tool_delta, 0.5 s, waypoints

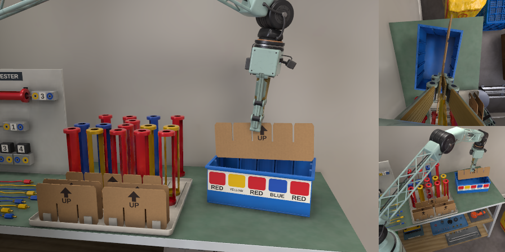R 213 245 1118, -12 99 4, -34 0 -94, 2. Base. Camera 1311, 0 22 98, 100 1 0

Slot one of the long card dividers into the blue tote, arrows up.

R500500547501498500498 B500500500
